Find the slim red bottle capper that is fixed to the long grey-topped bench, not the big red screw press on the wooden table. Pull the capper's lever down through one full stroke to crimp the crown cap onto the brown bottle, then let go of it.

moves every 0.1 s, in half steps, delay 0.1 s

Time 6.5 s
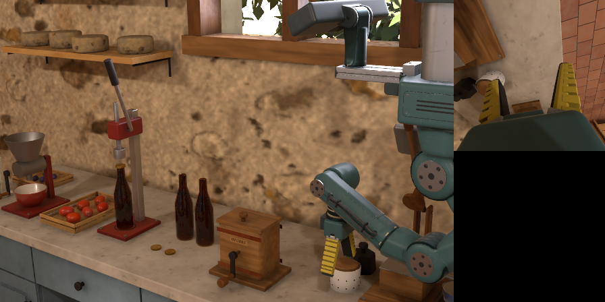C516 R566681603500600500442500419092e603646543

hold
R497494502501500502500
R491482508506498506500
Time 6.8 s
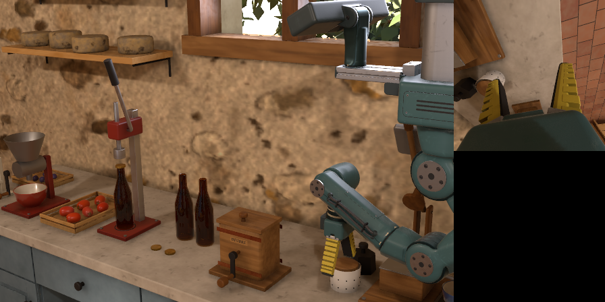C516 R566681603500600500442500419092e603646543

R479460519513498511500
R466436529520496516500
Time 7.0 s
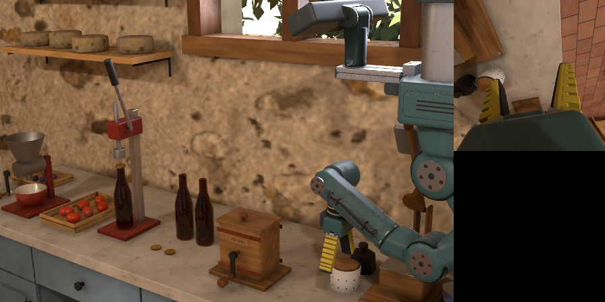C516 R565679605497600503442501418092e603646543

R459418537525494520500
R458412540526494522500
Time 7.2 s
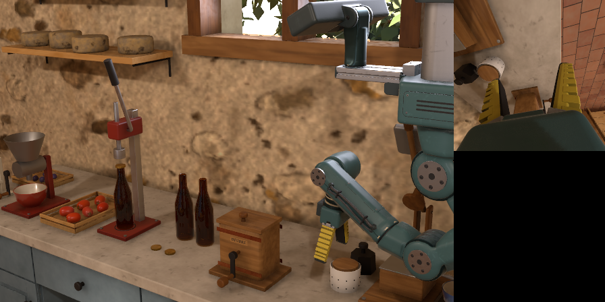C516 R560671608491599511444504418092e602645544

R458410540527496524500
R458410540527496524500
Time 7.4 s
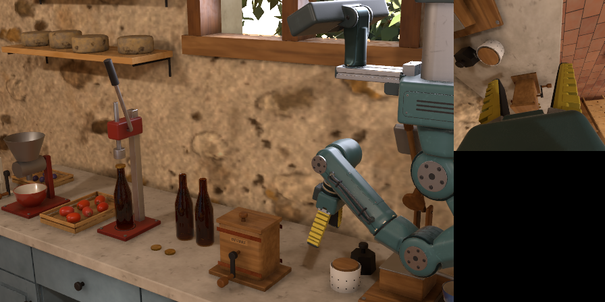C516 R556661612482596520445508417092e601644545

R460408539526494522500
R462408538526494522500
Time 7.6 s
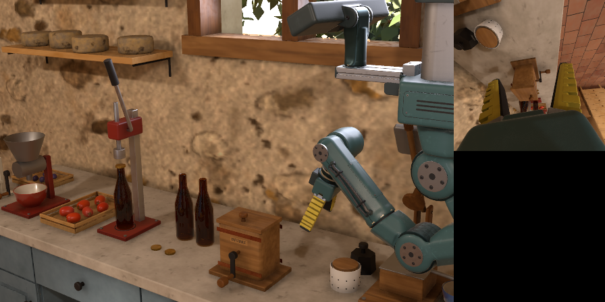C516 R552652616474592529445511417092e599643547

R463406539527494524500
R464406538526494522500
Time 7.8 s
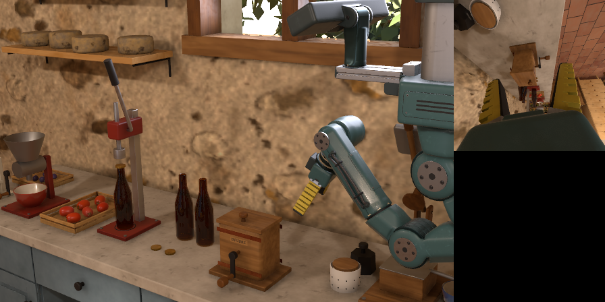C516 R548642621466586537446515417092e596641549

R464404538526496522500
R465404536526496522500
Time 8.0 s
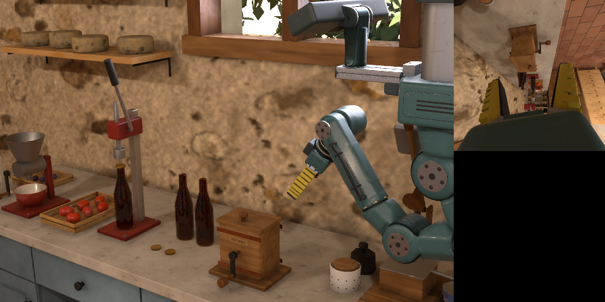C516 R544632625459579544447518417092e593640552

R469406536526496522500
R469404536526494522500
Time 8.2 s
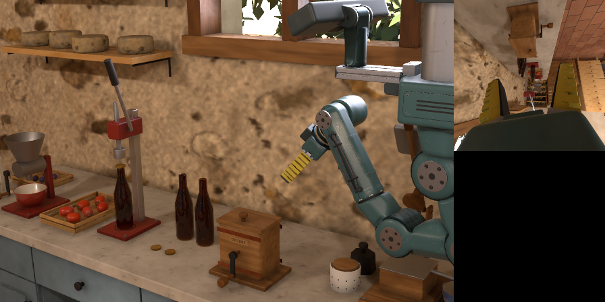C516 R540621629452571551446522419092e591638555

R471402535526494522500
R471402535526496522500
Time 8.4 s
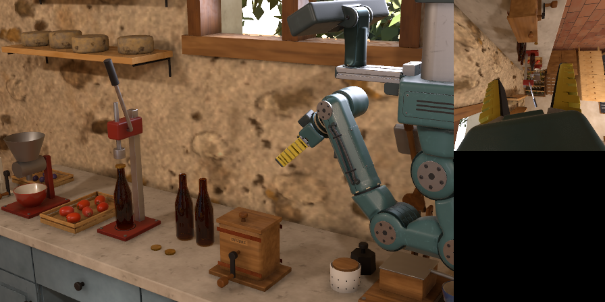C516 R537611632446563556446525420092e588635558

R475408533525496520500
R479416528521496518500
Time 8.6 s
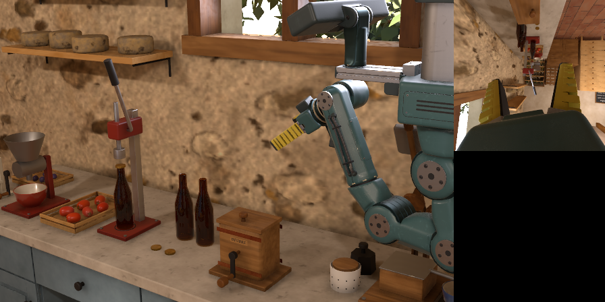C516 R534601636440553561445529421092e586633561

R484436520517496514500
R489458513510498510500
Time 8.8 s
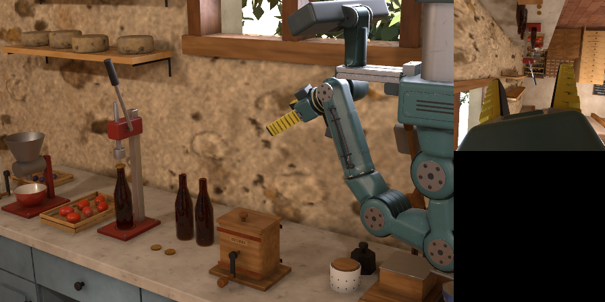C516 R532592639437545563445531422092e584630564

R495480507506500506500
hold
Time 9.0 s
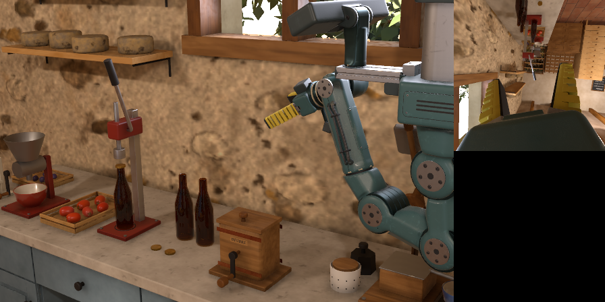C516 R531589640435541564445532423092e583628565

hold
hold
B502500500
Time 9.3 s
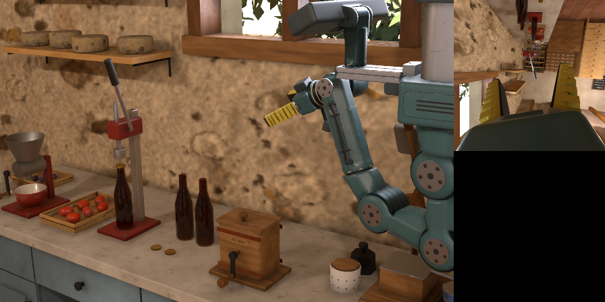C516 R531588640435540564444532423092e583628566

B509500500
B518500500
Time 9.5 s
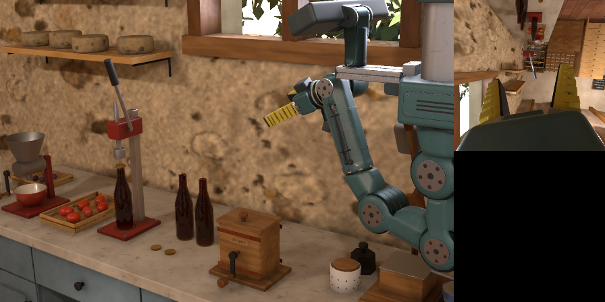C516 R531588640435540564444532423092e582628566

R498498501 B527500500
B536500500
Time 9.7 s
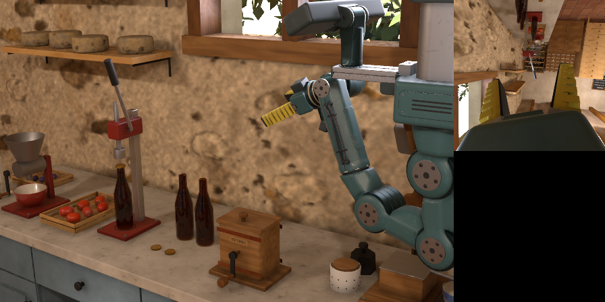C516 R528588642435540564444532423092e580628568

B544500500
B551500500
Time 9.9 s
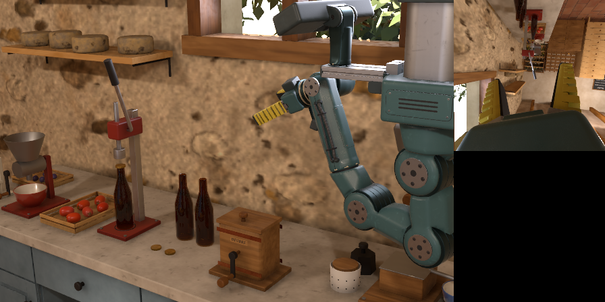C516 R523588646435540564444532423092e574628572

B556500500
B561500500
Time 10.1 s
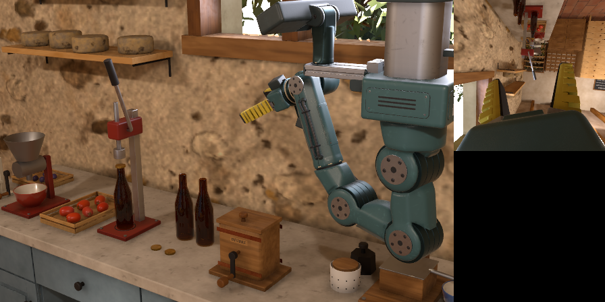C516 R514588652435540564444532423092e565628578

B566500500
B569499500
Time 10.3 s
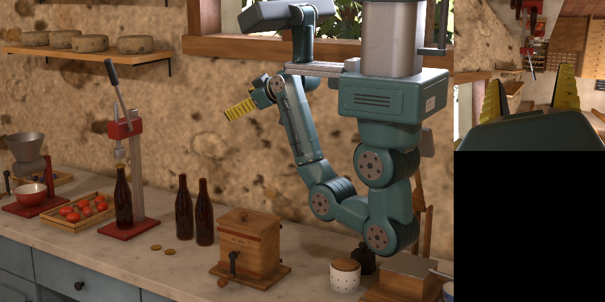C516 R503588660435540564444532423092e555628585

B571499500
B571500501
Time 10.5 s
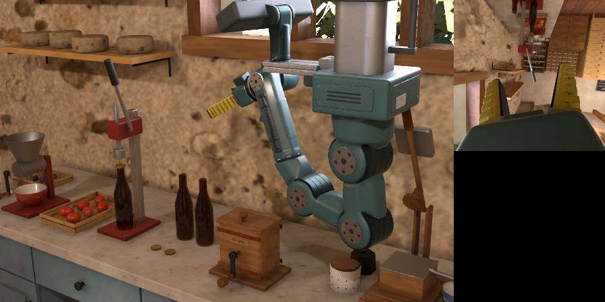C516 R491588669435540564444532423092e543628594

B571500501
B569500500
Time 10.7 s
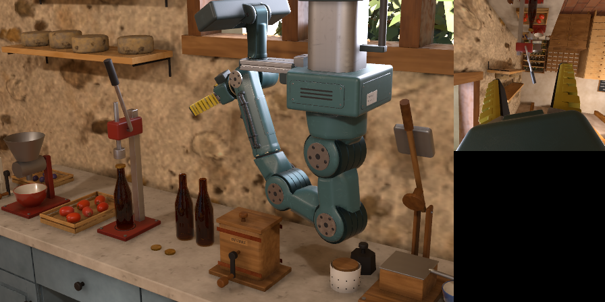C516 R479588678435540564444532423092e531628603

B567500500
B563500500
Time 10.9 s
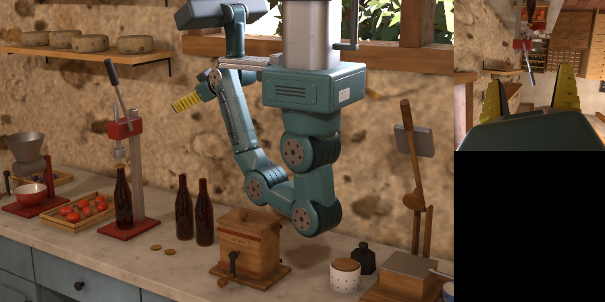C516 R467588686435540564444532423092e518628612

B558500500
B551500500
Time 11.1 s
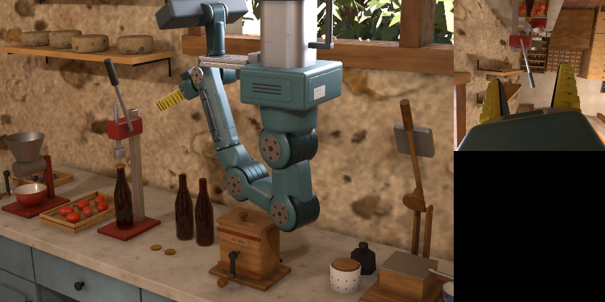C516 R455588694435540564444532423092e507628620

B544499500
B537499500
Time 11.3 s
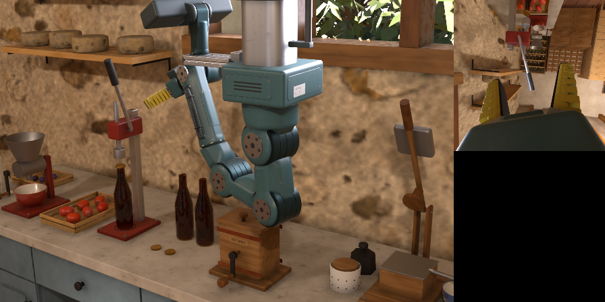C516 R446588701435540564444532423092e498628626

B529500500
B520501500
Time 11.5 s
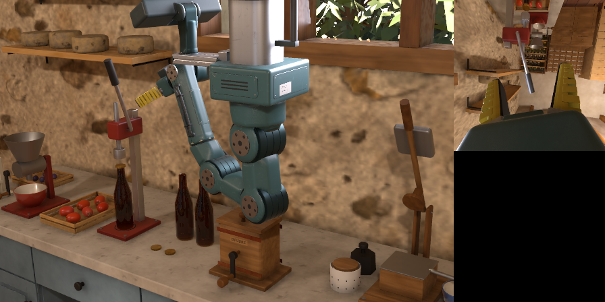C516 R440588706435540564444532423092e491628631

B511500500
hold
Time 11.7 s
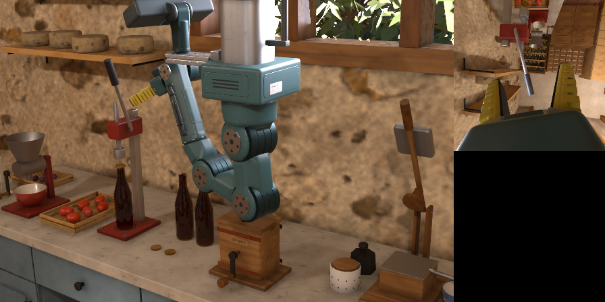C516 R436588709435540564444532423092e487628634

hold
hold
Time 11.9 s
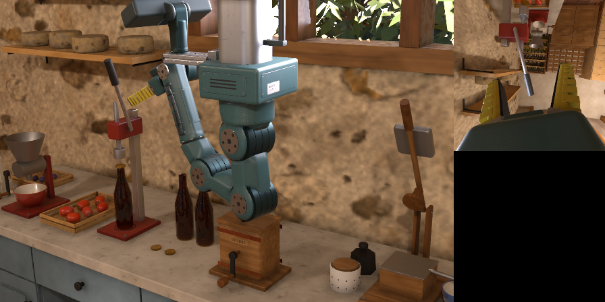C516 R435588709435540564444532423092e487628635

hold
hold
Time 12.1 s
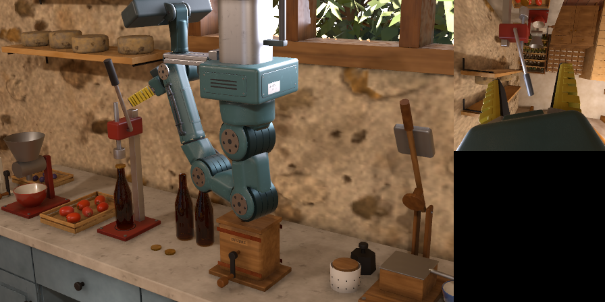C516 R435588709435540564444532423092e487628635

hold
R490494510502498503500e494500510
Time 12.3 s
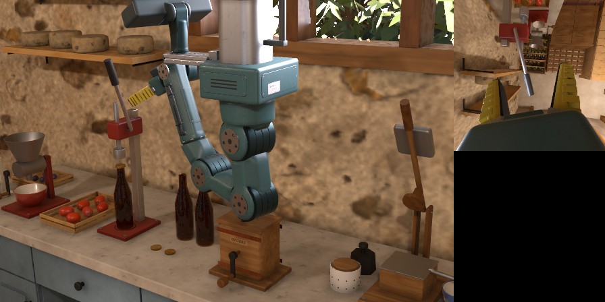C516 R435588709435540564444532423092e487628635

R476486523507496508500
R456476541511494515500
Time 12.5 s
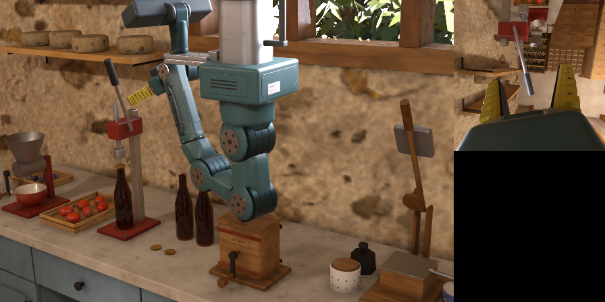C516 R434587711434539564445532423092e486628635

R442470551514492520488
R434468558516492521500
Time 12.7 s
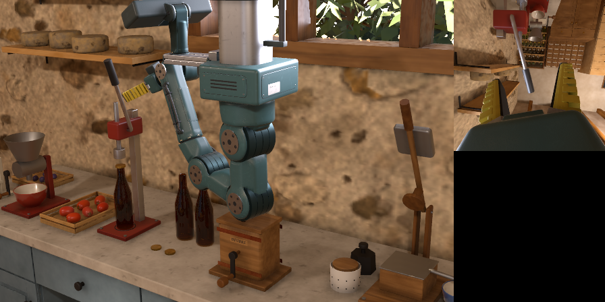C516 R429585715430532564445532423092e485628638

R432472559516492521475
R431476557517492522500
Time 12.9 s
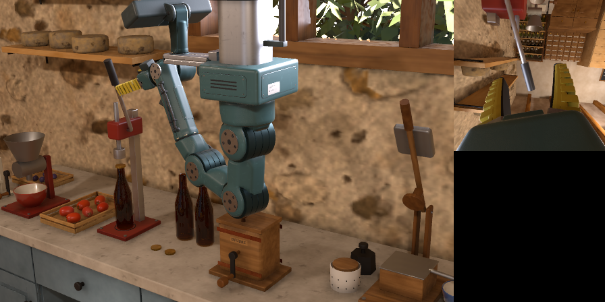C516 R421581722426524563445533423077e483627641

R430480555517492522480
R433486552515492519500
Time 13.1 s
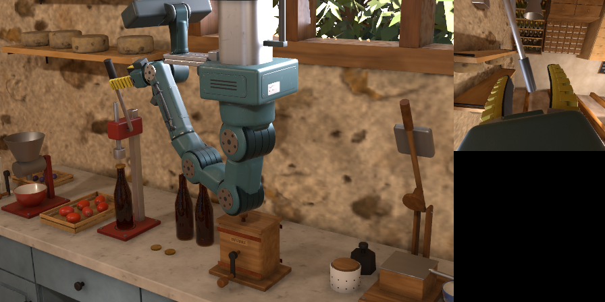C516 R414579728423514562445533423064e480626644

R439490546513494518478
R457494533510496513500
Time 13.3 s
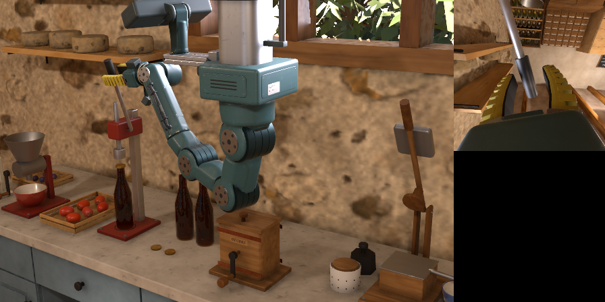C516 R407578733420507560445533423050e478625647

R471498518507498508481
R484500504506498503500
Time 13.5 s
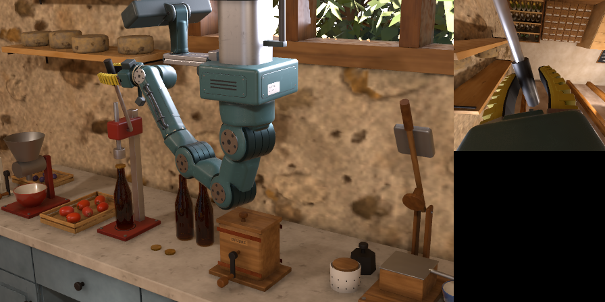C516 R403577737419502559445533424037e476624649

R486508492508500498500
R485512477513500490500
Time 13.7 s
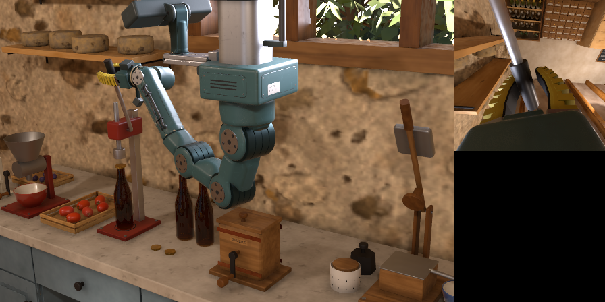C516 R401577737419500559445535424028e475624650

R476520465520500486500
R469526458525500484500
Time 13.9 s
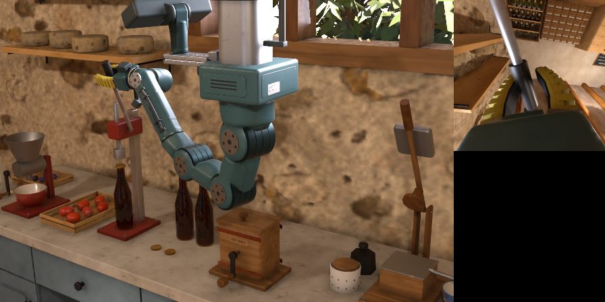C516 R399579734419500559447541426028e475625649

R466534452528500480500
R466538452529500479500
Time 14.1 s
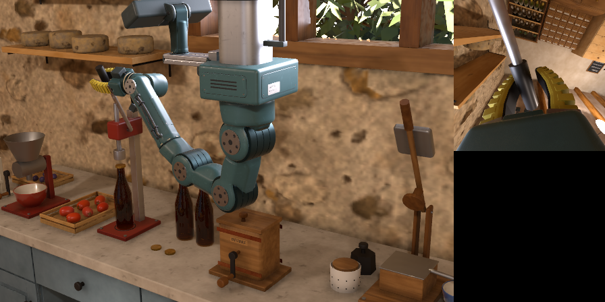C516 R396582729419500559449551431028e474628646

R468542456529500479500
R470546459529500479500
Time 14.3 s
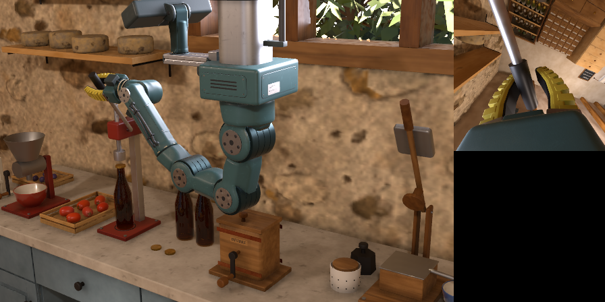C516 R393586724419500559454563437028e473631642

R471548461529500479500
R473552465529500479500
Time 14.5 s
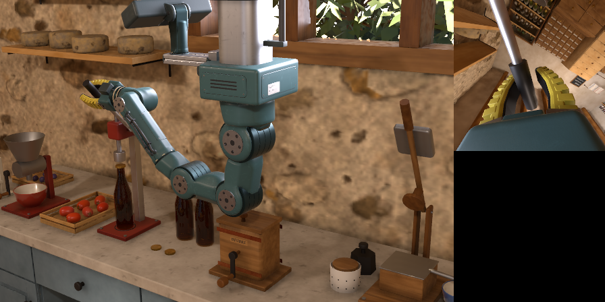C516 R389591720419500559459573444028e473634639

R474554466528500480500
R476558470528500480500
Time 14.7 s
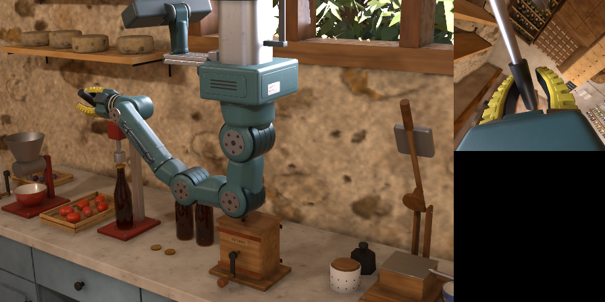C516 R387596716419500559465581453028e474638636

R480560472529500479500
R483562478529500479500
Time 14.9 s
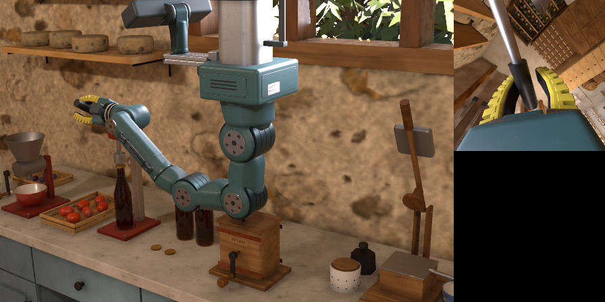C516 R384602713419500559472588462028e474641633

R486564478529500479500
R487568482529500479500
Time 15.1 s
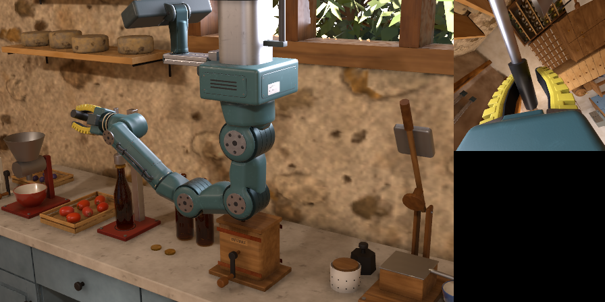C516 R383608711419500559479594472028e476644631

R489568485528500480500
R492566491521500484500
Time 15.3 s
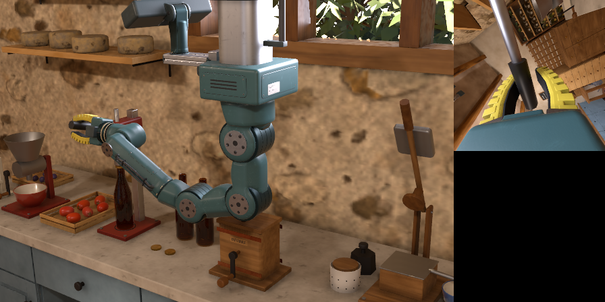C516 R381616709419500559487598482028e477647629

R494562494515500489500
R495558496508500493500
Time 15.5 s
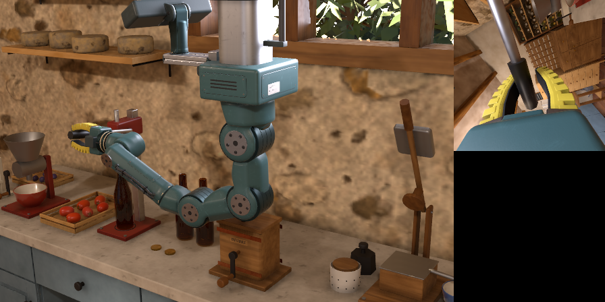C516 R381622708419500559492599489028e478649628

R498558497
R499562494
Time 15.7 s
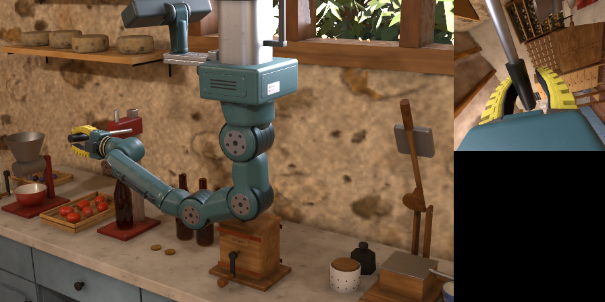C516 R380623708419498559492599493029e479651627

R501564493
hold
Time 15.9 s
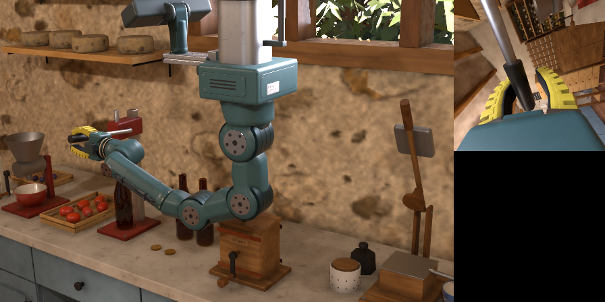C516 R380624708419497559491599493029e479652627

hold
hold
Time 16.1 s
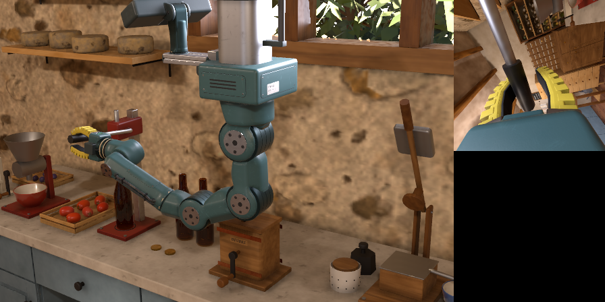C516 R380624708419497559491599493029e479652627

hold
hold
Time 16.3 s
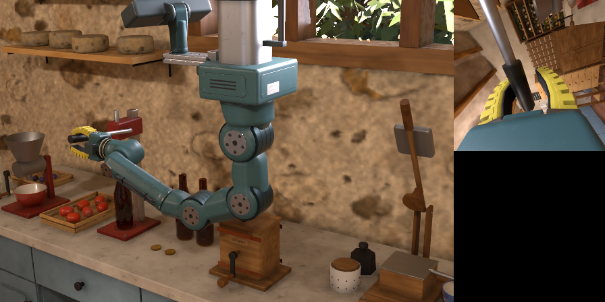C516 R380624708419497559491599493029e479652627

R503546494
R504532495497500495510
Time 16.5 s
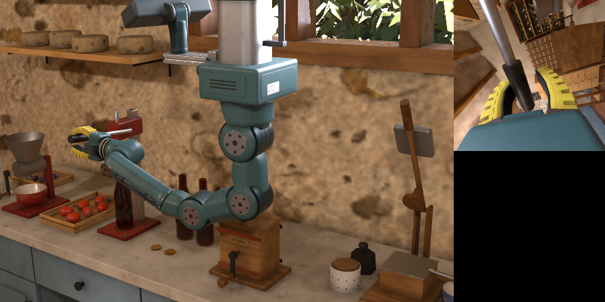C516 R380624708419497559491599493029e479652627

R505512497497500495509
R508490498496502497522
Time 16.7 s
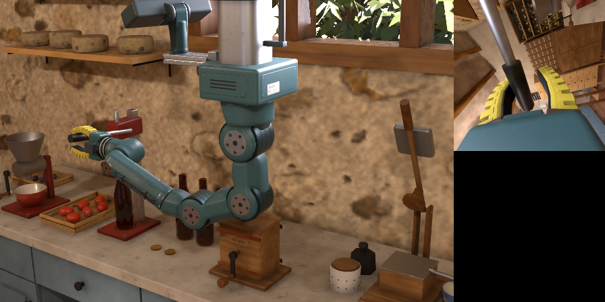C516 R380625708419499558493599492044e479651627

R513470495493502504500
R525464488489500509529
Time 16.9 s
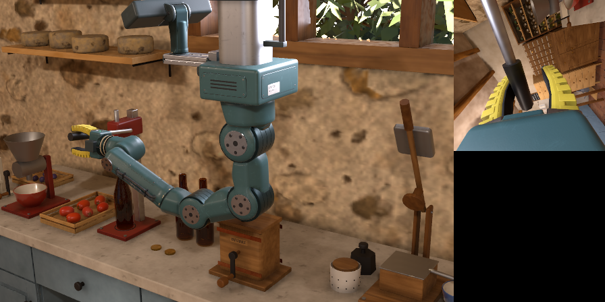C516 R381623708419501559494599490056e479650627

R545470475489500509500
R564482459492500507521
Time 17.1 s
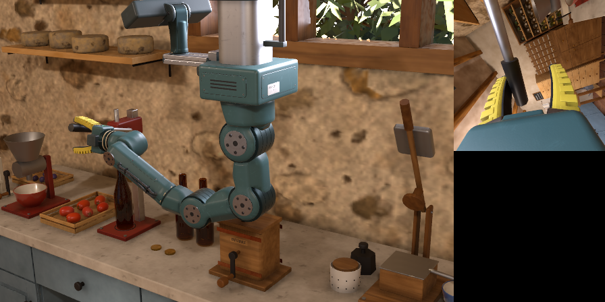C516 R384618706419500559490598486077e480650627

R573490450496500505500
R574492452497500504500
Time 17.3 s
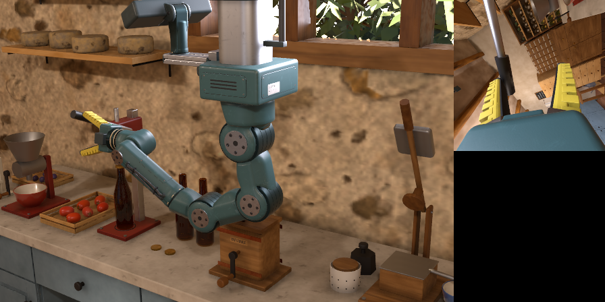C516 R391617701419500559488598483092e485652624

R558494460
R540498473
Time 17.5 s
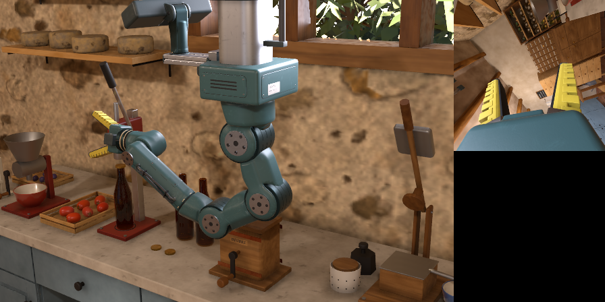C516 R399617696419500559487598482092e492654620

R518496487
R505498497
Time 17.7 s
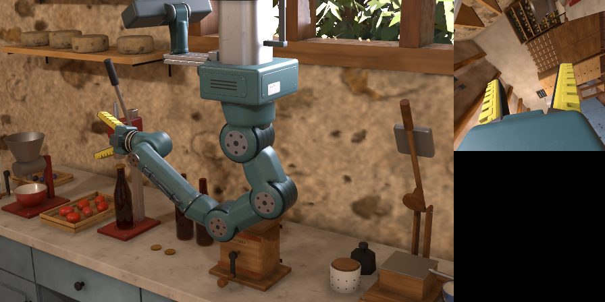C516 R402616694419500559487598483092e496655617

hold
hold
